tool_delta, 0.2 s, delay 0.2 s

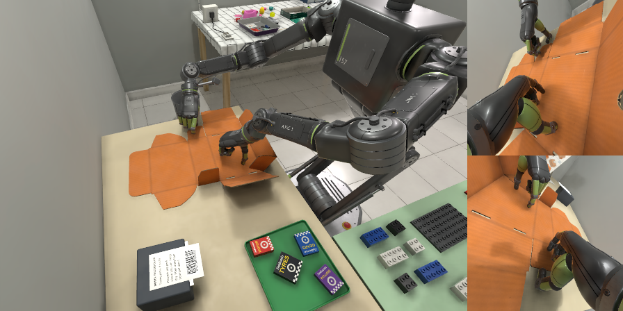R -150 633 736, 0 99 -15, 1 -15 -99, 26, tips 16 19 106, 16 75 107, 6 44 74, -10 40 66, -21 39 60. L -1 618 576, -6 99 -9, 87 1 -49, 48, tips 14 -3 123, 15 -89 125, 6 -44 75, -10 -40 66, -21 -39 60. Base. Camera 1415, 0 73 69, 100 -1 0

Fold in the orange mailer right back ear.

R502511505t500500500i500500500m500500500r499500500l500500500 L502503518499500501485t498494500i503496500m500500500r500500500l500500500 B500500499
